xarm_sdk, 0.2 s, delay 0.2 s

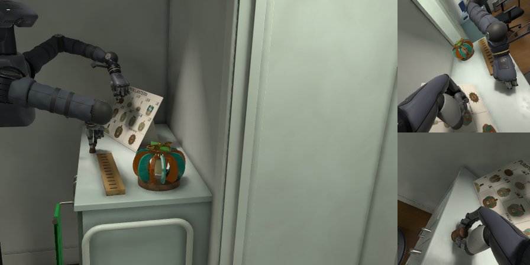R 367 116 988, 0 0 -100, 25 97 0, 18, tips 15 29 124, 24 62 126, 6 63 125, -10 40 61, -21 39 55. L 500 221 1181, 0 0 -100, -34 94 0, 0, tips 21 -44 80, 17 -48 125, 6 -43 74, -10 -40 66, -22 -39 59. Base. Camera 306 -1689 1592, 30 91 -28, 95 -30 5
right.set_servo_cartesian([366.5, 115.9, 987.9, -180.0, 0.0, 165.4])
right.set_gripper_position(160)
right.move_thumb(15.0, 29.5, 124.2)
right.move_index(24.0, 62.5, 125.8)
right.move_middle(5.8, 62.7, 125.1)
right.move_ring(-9.7, 39.9, 61.2)
right.move_little(-20.7, 39.4, 55.5)
left.set_servo_cartesian([499.8, 220.6, 1180.7, 179.9, -0.1, -159.9])
left.set_gripper_position(0)
left.move_thumb(21.4, -44.1, 80.4)
left.move_index(17.1, -48.3, 124.7)
left.move_middle(6.3, -43.3, 74.2)
left.move_ring(-10.2, -39.8, 66.2)
left.move_little(-21.9, -38.6, 59.4)
base.move(0.0, 0.0, 0.0)

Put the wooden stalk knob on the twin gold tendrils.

right.set_servo_cartesian([375.5, 101.7, 1024.3, -180.0, 0.1, 166.6])
right.set_gripper_position(24)
right.move_thumb(17.7, 49.9, 117.4)
right.move_index(21.8, 50.1, 121.8)
right.move_middle(5.5, 53.1, 121.2)
right.move_ring(-9.7, 40.4, 57.8)
right.move_little(-21.1, 40.5, 52.6)
left.set_servo_cartesian([499.8, 220.4, 1180.7, 179.9, -0.1, -159.9])
left.move_thumb(22.0, -44.7, 81.1)
left.move_index(17.0, -48.2, 125.0)
left.move_ring(-9.4, -39.5, 66.7)
left.move_little(-21.8, -38.6, 59.3)
